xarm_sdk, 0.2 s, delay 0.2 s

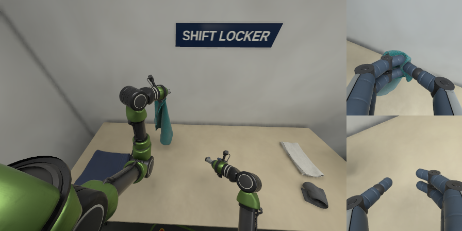R 500 -127 1012, 67 14 -73, 4 -99 -15, 39, tips 0 -29 146, 12 28 147, -12 28 147. L 616 221 1335, 80 18 -57, 40 -87 28, 0, tips 0 6 142, 12 -8 144, -12 -8 144. Base. Head 15 42. Camera 114 22 1670, 72 19 -67, 26 -97 0
right.set_servo_cartesian([499.7, -126.6, 1011.7, -168.3, -42.2, -5.6])
right.set_gripper_position(265)
right.move_thumb(0.0, -28.8, 145.6)
right.move_index(11.5, 27.6, 146.8)
right.move_middle(-11.5, 27.6, 146.9)
left.set_servo_cartesian([615.5, 221.4, 1335.1, 154.0, -50.4, 44.9])
left.set_gripper_position(0)
left.move_thumb(0.0, 6.2, 141.8)
left.move_index(11.5, -8.0, 144.4)
left.move_middle(-11.5, -7.8, 144.1)
base.move(0.0, 0.0, 0.0)
head.move(14.9, 42.0)

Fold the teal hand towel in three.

right.set_servo_cartesian([496.1, -127.4, 1011.8, -172.3, -46.6, -2.1])
right.set_gripper_position(251)
right.move_thumb(0.0, -28.6, 145.6)
right.move_index(11.5, 26.4, 146.8)
right.move_middle(-11.5, 26.4, 146.9)
left.set_servo_cartesian([625.7, 175.7, 1325.1, 154.0, -50.6, 43.3])
left.move_thumb(0.0, -8.1, 134.0)
left.move_index(11.5, 2.6, 139.2)
left.move_middle(-11.5, 4.2, 139.0)
base.move(0.0, -0.1, 0.0)
head.move(15.0, 42.0)
